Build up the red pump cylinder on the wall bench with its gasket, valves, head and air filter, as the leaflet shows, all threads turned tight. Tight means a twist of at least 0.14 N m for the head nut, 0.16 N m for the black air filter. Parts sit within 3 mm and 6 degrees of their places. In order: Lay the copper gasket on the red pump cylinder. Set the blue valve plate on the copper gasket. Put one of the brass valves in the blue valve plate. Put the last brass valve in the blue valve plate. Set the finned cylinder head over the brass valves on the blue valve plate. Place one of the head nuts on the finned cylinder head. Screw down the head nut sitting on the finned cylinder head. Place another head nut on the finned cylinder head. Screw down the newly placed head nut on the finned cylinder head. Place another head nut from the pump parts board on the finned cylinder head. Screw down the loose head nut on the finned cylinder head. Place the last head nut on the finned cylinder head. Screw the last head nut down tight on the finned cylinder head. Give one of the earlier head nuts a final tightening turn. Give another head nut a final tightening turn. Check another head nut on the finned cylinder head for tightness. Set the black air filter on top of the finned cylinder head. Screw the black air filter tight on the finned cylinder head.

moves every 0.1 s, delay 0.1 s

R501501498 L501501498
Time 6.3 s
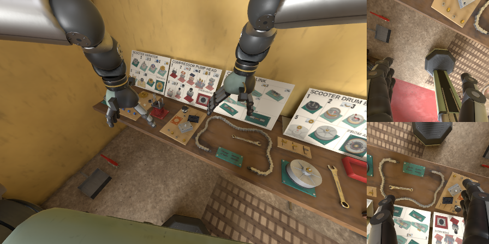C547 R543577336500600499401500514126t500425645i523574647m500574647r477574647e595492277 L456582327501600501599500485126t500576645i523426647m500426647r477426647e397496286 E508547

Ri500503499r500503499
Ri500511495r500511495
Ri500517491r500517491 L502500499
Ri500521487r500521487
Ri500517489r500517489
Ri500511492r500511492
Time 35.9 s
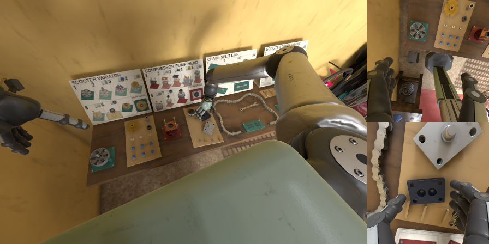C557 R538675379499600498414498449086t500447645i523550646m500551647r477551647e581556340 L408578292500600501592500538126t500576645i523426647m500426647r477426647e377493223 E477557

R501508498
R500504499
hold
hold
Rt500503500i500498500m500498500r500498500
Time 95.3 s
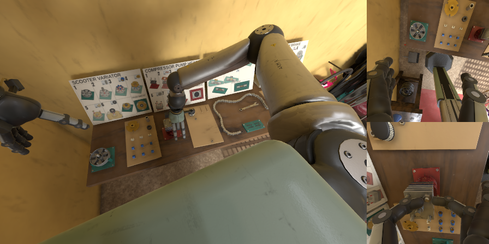C557 R489652345492599510537513408010t500485629i523600631m500513631r477600631e559545345 L408578292500600501592500538126t500576645i523426647m500426647r477426647e377494223 E477557

R501500499502479498500t500503498i500497503m500495497r500497502
R501500499499511501500t500504497i500494505m500493495r500494505
R501499499497540504500i500494505r500494505
R501499499496553506500t500506497i500494505m500492497r500494505e504510500
R500500499496555507500i500493505r500494505
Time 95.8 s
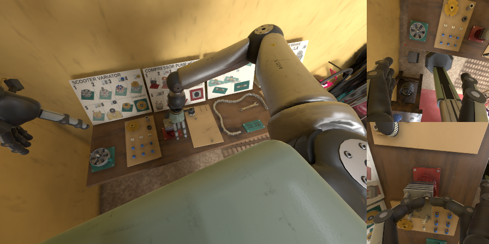C557 R489652345493599510527512405007t500486629i523596634m500511629r477597634e559545345 L408578292500600501592499538126t500576645i523426647m500426647r477426647e377493223 E477557

R501500499496556506500i500493505r500493505
R501500499496555506500i500493504r500493504
R501500499496556506500i500493504m500494496e501509500
R501500499495555506500t500505497i500493504m500494497r500495503
R500500499495555507500i500493504m500495497r500493504
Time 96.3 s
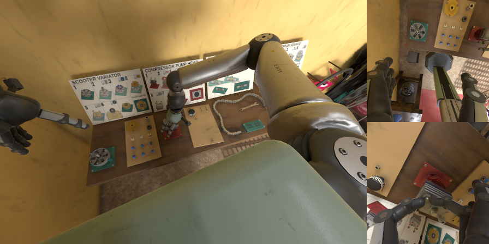C557 R488652345493599511430503429007t500486629i523586641m500510630r477587641e561550345 L408578292500600501592500538126t500576645i523426647m500426647r477426647e377494223 E477557

R500500498496553506500t500503498i500496502m500496498r500495503
R500500498497541505500t500501499i500501499m500499499r500500499
R500499498499521503500t500499500i500504498m500500499r500504497
R500499498501488499500m500501500r500505497e497496500
R500499498503460495500t500498500m500501500
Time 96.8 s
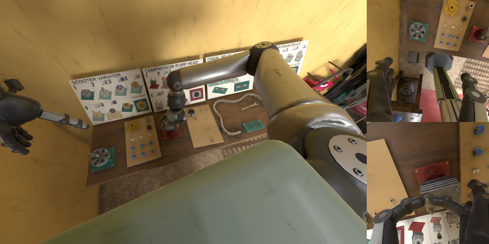C557 R488652345492599510402495480008t500485629i523585642m500511630r477585641e562555344 L408579292500600501592500538126t500576645i523426647m500426647r477426647e377494224 E477557

R500499499504447494500m500502500
R501500498504445494500t500496500m500504500e495490501
R501499499504445494500
R502499499504444494500i500502498m500503500r500502499
R501498499504445494500t500499500i500509494r500508495e495488501
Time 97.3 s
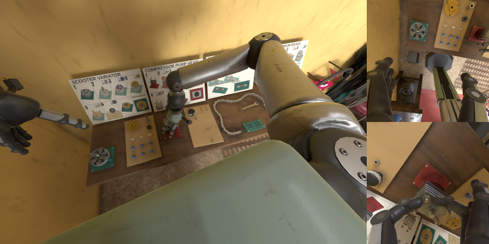C557 R488651345493599510457506410015t500481629i523586641m500514630r477587640e561550345 L408578292500600501592500538126t500576645i523426647m500426647r477426647e377493223 E477557

R501500499505445494500t500504500i500517488m500498500r500515489 Le500499503
R501500500505445495500m500498500e495489500
R502501499504449495500t500503499i500507494m500497499r500507495
R501498500502467497500t500501500i500502498m500499500r500503497
R502500498501488498500t500504500i500501499m500497500
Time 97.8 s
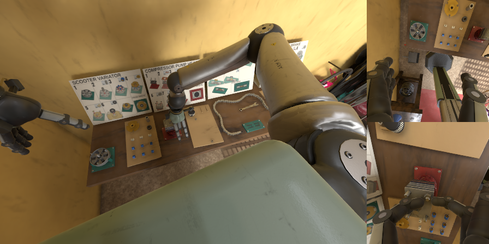C557 R489652345492599511550513415011t500484629i523600631m500513630r477602630e559544345 L408578292500600501592499538126t500576645i523426647m500426647r477426647e377494223 E477557

Rt500501499m500498499r500500499
R501499499500500500500t500501500m500500501
Rm500499500
Rt500503498i500501499m500496498r500503498
R501499499500503501500t500506497i500498502m500492496r500499500
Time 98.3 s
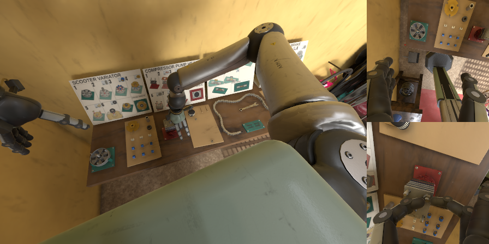C557 R489652345492599510554513417008t500485629i523600631m500511630r477598633e559544345 L408579292500600501592499538126t500576645i523426647m500426647r477426647e377494223 E477557

R501499500499516502500t500509495i500495504m500488493r500497502
R500499500498531503500i500493505r500494505
R500499499497543505500i500493505r500493505e501508500
R500500499496551506500t500508496i500493505m500489494
R500500499495555506500t500507496i500493504r500494504
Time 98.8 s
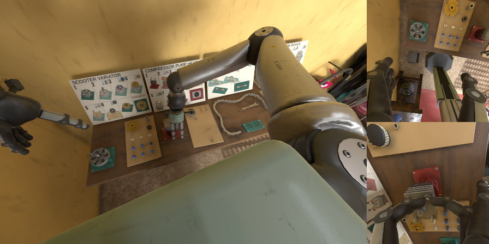C557 R489652345492599511495510401007t500486629i523591638m500511630r477591638e560547345 L408578292500600501592500538126t500576645i523426647m500426647r477426647e377494223 E477557

R500500499496555506500i500493504m500490495r500493504e502510500 Le500500503
R500500499496555506500t500506496i500495503m500491495r500493504
R500500499496555506500t500506497i500494503m500492496
R500500499496555507500t500505497r500495502
R500500499496553507500t500504498i500498501m500494497r500497501e503510499
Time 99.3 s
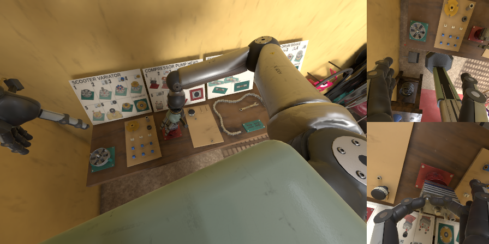C557 R488652346493599511411498454007t500486629i523582643m500511631r477583643e562553344 L408578292500600501592500538126t500576645i523426647m500426647r477426647e377494223 E477557

R500500499497539505500t500501499i500502499m500498499r500501500
R500499499498521502500t500499500i500504498m500500499r500503499
R500499498501489499500i500503499m500501500
R500499498503460496500t500499500
R500499498504447494500t500498500m500502500e494489501
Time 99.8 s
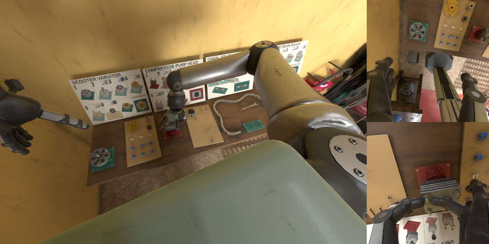C557 R488652345492599511404496471008t500485629i523585642m500511630r477584643e562555344 L408578292500600501592500538126t500576645i523426647m500426647r477426647e377494224 E477557

R500499499504445494500t500496500m500504500
R501499499504445494500
R502499499505444494500t500498500i500504497m500503500r500505497e496489501
R502499499505445494500i500508494r500511493
R501499499504445494500t500504500i500517487m500498500r500518487
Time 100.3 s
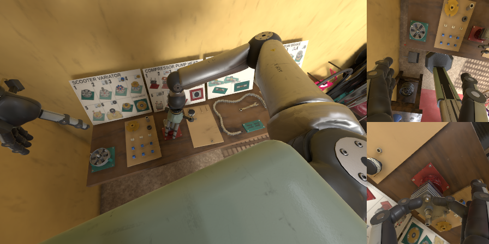C557 R489652345492599511477509403016t500482629i523587641m500515630r477586641e561549345 L408578292500600501592499538126t500576645i523426647m500426647r477426647e377494224 E477557

R501499499504445494500e493487500
R502500499504447494500t500506498i500508494m500493497r500507494
R502500500503461496500t500501500i500504497m500499500r500504497
R501500500502479498500t500503500m500498501
R500500499499511502500t500505497i500498502m500492496r500499501
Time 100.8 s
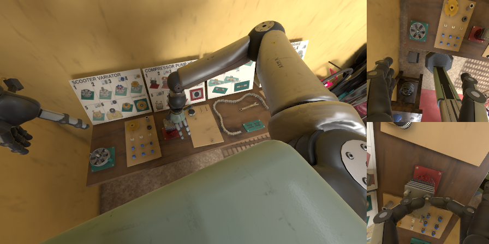C557 R489652345492599510560513421008t500485629i523602629m500511630r477602630e559543345 L408578292500600501592499538126t500576645i523426647m500426647r477426647e377494223 E477557

R500500499497540505500t500508495i500495504m500487492r500494505
R501500499496553506500t500507495i500494505m500489493e502511500 Le500500503
R500499499496555506500t500508495i500494505m500487493r500494505
R500499499496556506500t500509495i500494505m500486492r500494505
R500499499496555506500i500494505r500493505
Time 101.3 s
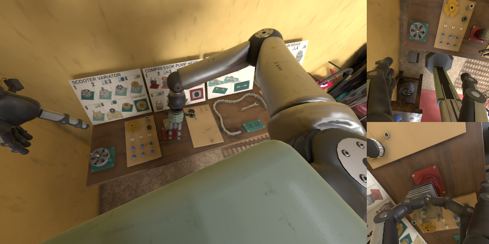C557 R489652345492599511485510402007t500486629i523597634m500511630r477596635e560547345 L408578292500600501592499538126t500576645i523426647m500426647r477426647e377494223 E477557

R500500499495555506500t500508495i500495504m500487493r500493505e502510500
R500500499495555507500t500507496i500496503m500489494
R500500499496555507500t500506497m500490495r500495503
R500500499496552506500t500504497m500493496r500497502
R500500499497540504500t500501499i500501499m500498498r500501500e500505500
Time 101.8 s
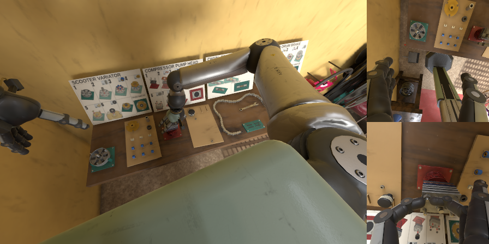C557 R488652346492599511408497462007t500486629i523590639m500511631r477587641e562553344 L408578292500600501592500538126t500576645i523426647m500426647r477426647e377494223 E477557

R500499499498522502500t500499500m500501500r500503498
R500499498501488499500
R500499498503460496500t500499500i500503498m500502500r500502498
R501499499504447494500t500499500m500502500r500504497
R501499499505445494500t500497500m500504500e495487501
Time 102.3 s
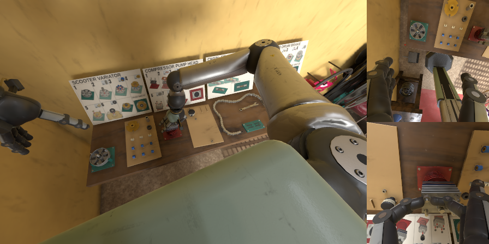C557 R488652345492599510412498453010t500484629i523588640m500512631r477586642e562554344 L408578292500600501592500538126t500576645i523426647m500426647r477426647e377494224 E477557

R501500499505444494500t500496500
R501499499504444494500t500498500i500506495m500503500r500507495
R502499499504444494500i500509493r500514490
R502499499504444494500t500503500i500511491m500498500r500516488e495487500
R502500499504445494500t500502500i500510492m500499500
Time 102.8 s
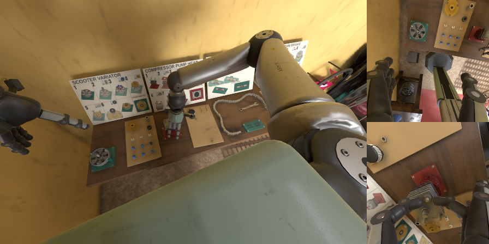C557 R489651345492599510508511401015t500482629i523597634m500515631r477596635e560546345 L408578292500600501592500538126t500576645i523426647m500426647r477426647e377494223 E477557

R501499499504448494500t500506498i500505496m500492496r500506495
R501499499504460496500t500501500i500503497m500499500r500503497
R501500499502480498500t500504500m500497500
R501500500499512502500t500505497i500499500m500492496r500499501
R500500499497540505500t500511494i500498502m500482489r500497503e502508501
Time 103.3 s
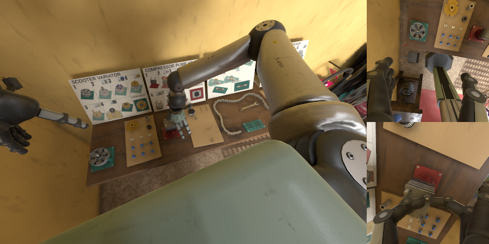C557 R489651345492599511559513420007t500486628i523600632m500511630r477601631e559543345 L408577292500600501592499538126t500576645i523426647m500426647r477426647e377493223 E477557

R500500499496553506500t500512492i500495504m500479485r500494505 Le500497503
R500500500496555506500t500510494i500495504m500482488r500492506e501512500
R501500500496555506500t500510495i500494504m500483491r500493506
R501501500495556506500t500508496i500495504m500486492r500494504
R501501500495555506500t500507497i500496503m500488494r500495503e503510500
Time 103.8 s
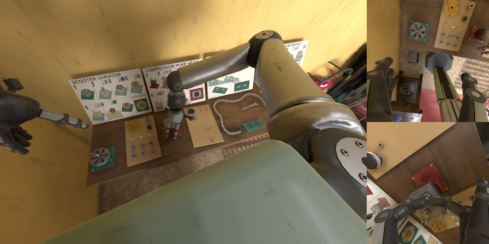C557 R488651346492599511465508406005t500488628i523592638m500510630r477593637e561548345 L408578292500600501592499538126t500576645i523426647m500426647r477426647e377494224 E477557

R501501500496556506500t500505498i500495503m500491495r500497502
R501501499496556506500t500504498i500497502m500492496
R501501499496552506500t500502499i500499500m500495497r500503498
R501501498497539505500t500501500i500502499m500498499r500501499
R501501498498525503500t500499500i500503498m500501500e500502500
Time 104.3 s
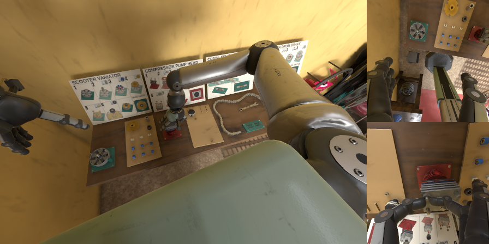C557 R488652346492599511402494484005t500488628i523588640m500510630r477585642e563556344 L408578292500600501592500538126t500576645i523426647m500426647r477426647e377494223 E477557

R501500498499512501500i500502499r500501499
R500500498t500498501m500501500
Rt500498501m500502500r500504498
Rt500496501i500502498m500504500r500507496
Rt500494501m500504500
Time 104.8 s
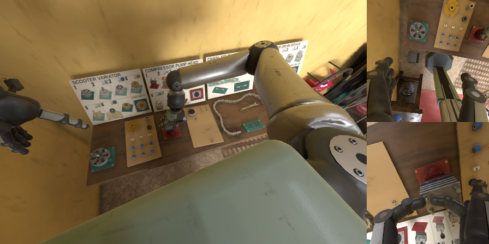C557 R488652346493599511400493494007t500487627i523590640m500512631r477582644e562555344 L408578292500600501592499538126t500576645i523426647m500426647r477426647e377494224 E477557

R501500499501489499500t500494501
R501500498502468497500t500494501
R501500498503451495500t500497501r500502498
R501499499504446494500t500500501i500508495r500507495
R501499499505444494500i500514489r500509493e496488501
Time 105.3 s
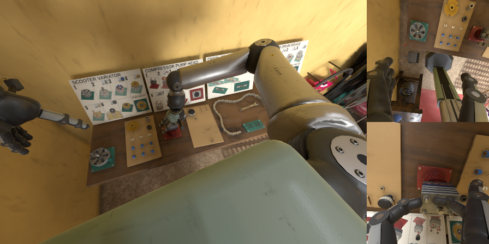C557 R488652345493599510416499445017t500481628i523587641m500515631r477588641e562554344 L408578292500600501592500538126t500576645i523426647m500426647r477426647e377494223 E477557

R501499498505445494500i500512491r500508494
R501499499504445494500r500510491
R502500499504445494500r500510492e495489501
R502499499504445494500t500503500i500507494m500497500
R501499499504445494500t500505500m500495500
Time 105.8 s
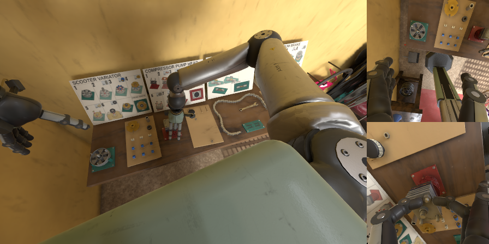C557 R489653345493599510516512402015t500482629i523598634m500515631r477599632e559547345 L408579292500600501592499538126t500576645i523426647m500426647r477426647e377494224 E477557

R501500499504452495500r500503497
R501500499503467497500t500501500m500498499
R501500499501491499500t500504497i500499501m500492495r500499501
R501500499498524503500t500508494i500495504m500485490r500497503e499504500
R501499499496547506500t500510493i500492507m500484490r500494504
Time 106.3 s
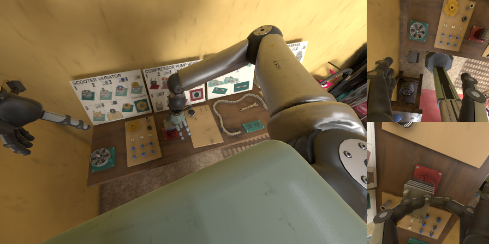C557 R489653345492599511555513418007t500486629i523602630m500511630r477599632e559545345 L408579292500600501592499538126t500576645i523426647m500426647r477426647e377494224 E477557

R500499499496555506500t500511494r500493506
R500499499496555506500t500510494i500494505m500485491r500494505
R500500499496555506500t500509495i500494505m500487493r500493504e503510500 Le501500503
R500500499495556507500t500508495m500488493
R501500499495555506500t500507496m500490495r500497502
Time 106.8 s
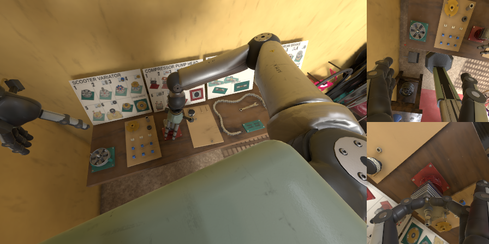C557 R488652345493599511458507410007t500486629i523592638m500510630r477589640e560550345 L408578292500600501592500538126t500576645i523426647m500426647r477426647e377494224 E477557

R501500499496555506500t500506496i500497502m500491495e503510500
R501500499496556506500t500506497i500497502m500492496
R500500499496548506500t500503499i500499501m500496498r500502499
R500500499497534504500t500501500i500501499m500499500r500499500
R500499498499509501500t500499500i500502499m500501500r500499501
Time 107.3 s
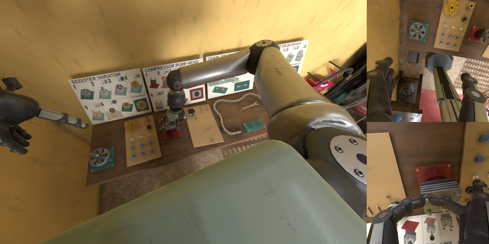C557 R488651346492599510401494487007t500486629i523589640m500510631r477586642e562555344 L408577292500600501592500538126t500576645i523426647m500426647r477426647e377493223 E477557

R500499498502476498500e496495500
R500500498504453495500t500498500m500502500
R501499499505445494500t500498500r500499501e496488501
R501499499504445494500t500496500i500501499m500504500r500502499
R501499499504444494500i500503498r500504498
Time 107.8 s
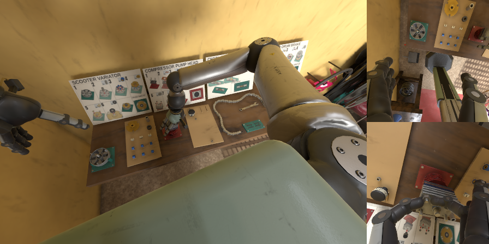C557 R488652345492599511429502429011t500483629i523590639m500512631r477585642e561553345 L408578292500600501592500538126t500576645i523426647m500426647r477426647e377494224 E477557

R501500499504445494500t500499500i500507495m500503500r500510493e497490500
R502500499504446494500i500508494r500508494
R502499499505444494500t500505500i500509492m500496500r500515488e494486500
R502499499505445494500t500503499m500497498
R501499499504452495500t500508497i500503498m500489494r500509493
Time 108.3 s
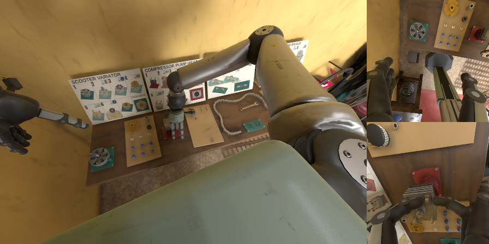C557 R489651345493599511526512404013t500483629i523598633m500514631r477594636e559545345 L408577292500600501592500538126t500576645i523426647m500426647r477426647e377493223 E477557

R501499500502466497500t500502500i500504496m500498500r500506494
R501500500500491499500t500501500m500499500
R501500499498524503500t500506496i500499500m500490495r500501499
R500500499497547505500t500511493i500494505m500482488r500498502e502510501
R500500499496555506500t500512492r500495504
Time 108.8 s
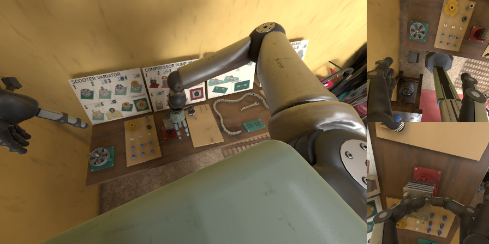C557 R489651345492599510538513409007t500486628i523600631m500511629r477598633e559544345 L408577292500600501592500538126t500576645i523426647m500426647r477426647e377493223 E477557

R500500499496555506500t500512493i500494505m500482489r500494505
R500500499496556506500t500511494i500493505m500483491r500494504e503510501
R500500499496555506500t500510495i500493504m500485492r500495503
R500500499496555506500t500509495i500493504m500487492r500497502
R500500500495555507500t500508496i500493504m500489494
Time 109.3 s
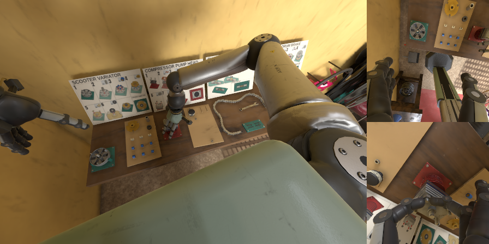C557 R488652346493599511439504421007t500486629i523590639m500510630r477587641e561550345 L408578292500600501592499538126t500576645i523426647m500426647r477426647e377494224 E477557

R500500500496554507500t500506496i500493504m500491494e503511499
R500500499496548506500t500503498i500498501m500495497r500502499
R500500499497533504500t500501500i500503498m500499499r500501500
R500500499499509501500t500499501m500501500
R500499498502476497500t500499500e496494501
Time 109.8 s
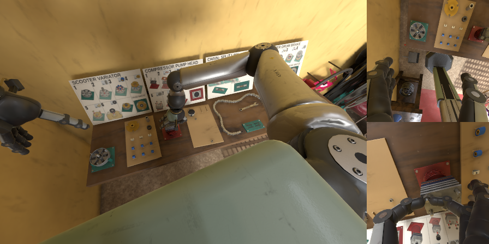C557 R488652346492599510401493489007t500486629i523586641m500511630r477587641e563556344 L408578292500600501592500538126t500576645i523426647m500426647r477426647e377494224 E477557

R500499498504453495500t500498500i500502499m500501500
R501499498505445494500t500498500m500502500
R501499499504444494500t500496500i500502499m500504500r500502499e496488501
R502500499504444494500t500497500i500503499m500504500r500504497
R502499499504445494500t500499500i500508495r500507495
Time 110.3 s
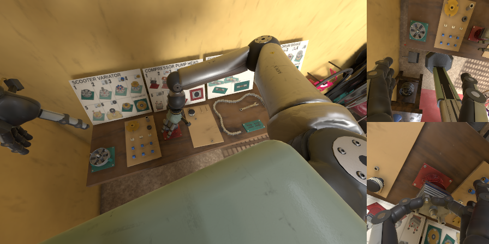C557 R488652345492599510446505416013t500482629i523589639m500513630r477586642e561551345 L408578292500600501592500538126t500576645i523426647m500426647r477426647e377494223 E477557

R502499499504445494500i500509493r500508494e495489500 Le500500503
R501499499505445494500t500505500i500510492m500496500r500514489
R501500499505445494500t500503499m500497499
R501500499503456495500t500508496i500501499m500489494r500504497
R501499500501477498500t500502500i500502498m500498500r500503497e498494500
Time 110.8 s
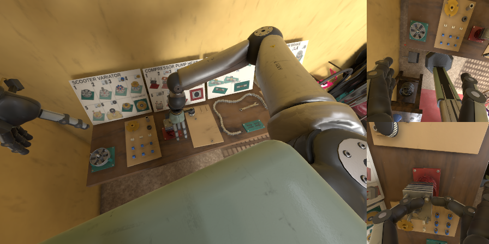C557 R489653345493599511544513411010t500484629i523601630m500512630r477600631e559546345 L408578292500600501592500538126t500576645i523426647m500426647r477426647e377494224 E477557

Rt500502499i500501499m500497499r500501499
Rt500507496i500497503m500487493r500497502
Rt500512492i500494505m500480486r500494505
R501500499500507501500t500511493m500482488r500494505
R501500499499522502500i500494505r500494505
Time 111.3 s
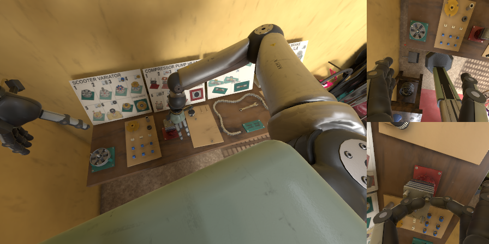C557 R489653345492599510553513416007t500486628i523598633m500511630r477597633e559545345 L408579292500600501592500538126t500576645i523426647m500426647r477426647e377494224 E477557

R501500499497537504500t500510494i500493505m500483490r500493505
R500500499496547505500m500485491r500493504
R500500499496553506500t500509495i500494504m500486492r500493504e501510500
R500500499496554506500t500508496i500494504m500487493r500493504
R500500499496555506500t500507496i500494504m500488493r500493504
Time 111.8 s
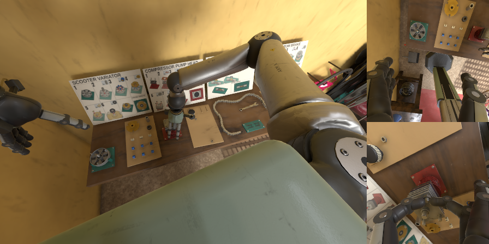C557 R489653345492599511477509403007t500486629i523589640m500511630r477588640e560549345 L408578292500600501592499538126t500576645i523426647m500426647r477426647e377494224 E477557

R500500499496555506500i500496502m500489494r500493504
R500500499496556507500t500506497m500490494r500494503e502511499
R500500499496555507500m500491495r500495502
R500500499496548506500t500503498m500495497r500499500
R500500499497533504500t500501500m500499500r500503499
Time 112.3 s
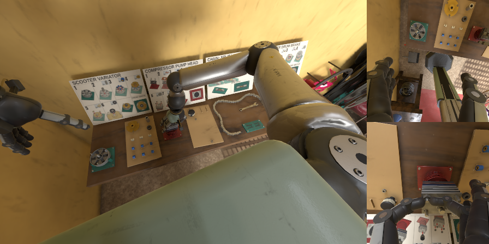C557 R488653346492599511405496469007t500486629i523584642m500511630r477578645e562555344 L408579292500600501592500538126t500576645i523426647m500426647r477426647e377494224 E477557

R500499499499509501500t500499500m500501500e498500500
R500499498502476498500
R500499498504453495500t500498500m500502500
R501499499505445494500t500498500m500502500e494490501
R501499499504445494500t500496500m500503500
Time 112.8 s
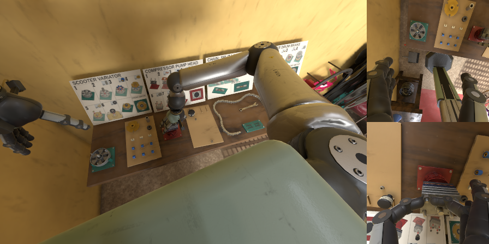C557 R488653345492599511416499445010t500484629i523584642m500512631r477582643e562555344 L408579292500600501592500538126t500576645i523426647m500426647r477426647e377494224 E477557

R502499499504445494500t500497500i500502499m500503500r500502498e496489500
R502499499504444494500t500499500i500510494m500503500r500511493
R502500499504445494500i500513491r500513491
R501500499505446494500t500505500i500515488m500496500r500518488e494488500
R501499499505445494500t500503500i500510492m500497499 Le502501502
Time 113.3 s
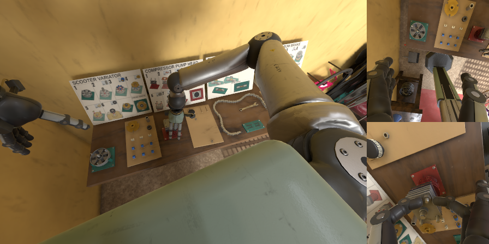C557 R489652345492599511515512402015t500483629i523596635m500515631r477595635e560546345 L408578292500600501592500538126t500576645i523426647m500426647r477426647e377494223 E477557

R501499499504451495500t500508497i500503498m500489494r500504497
R501499500502467497500t500508495i500496504m500488492r500495504
R502501499500491499500t500508496i500494505m500488494
R501500500498524502500m500489494r500494505
R500500500497547505500t500507497i500497502m500487493r500493505
